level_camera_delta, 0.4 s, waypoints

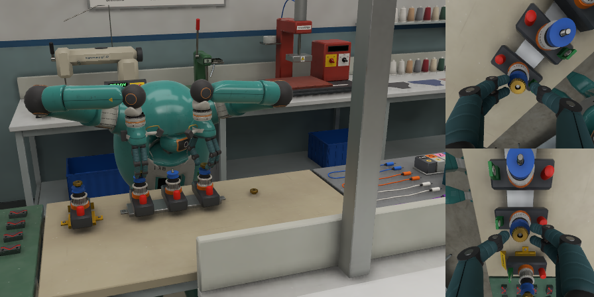R -267 551 1398, 0 100 1, 34 1 -94, 33, tips 0 -26 146, 12 24 146, -12 24 146. L -69 552 1460, 0 100 0, -80 0 60, 33, tips 0 26 146, 12 -24 147, -12 -24 146. Base. Camera 688, 0 33 95, 100 1 0

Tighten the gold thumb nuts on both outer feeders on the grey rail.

R498500499500396500501t500500500i500501500m500500500 L500499497500396501501t500500500i500500500m500500500 B500500500
